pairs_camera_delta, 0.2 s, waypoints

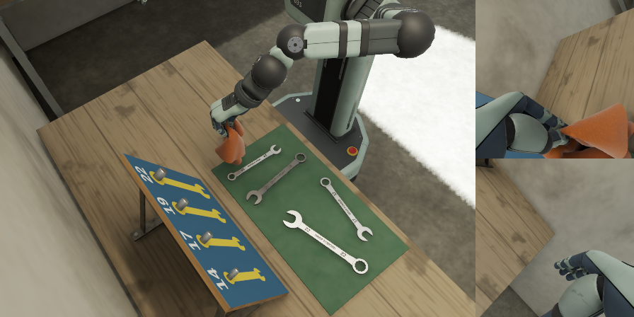R -220 -454 1100, 5 52 85, -81 52 -27, 81, tips 13 -10 103, 18 89 104, 3 90 105, -11 90 102. L -26 -77 941, 5 53 85, 99 -14 3, 0, tips 12 -34 105, 19 -42 106, 3 -42 106, -10 -39 102. Base. Camera 918, -4 -52 -85

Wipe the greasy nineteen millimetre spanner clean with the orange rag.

R: position x=+0 y=+0 z=+0 rotation rx=+0.1 ry=+0.0 rz=+0.0 | L: position x=+28 y=+38 z=-19 rotation rx=-0.6 ry=-5.8 rz=-9.4 thumb thumb_x=+8 thumb_y=-43 thumb_z=-32 index index_x=-5 index_y=+29 index_z=-18 middle middle_x=+2 middle_y=+16 middle_z=-10 ring ring_x=+0 ring_y=+0 ring_z=+0 | base forward=+0 left=+0 turn_left=+0.0
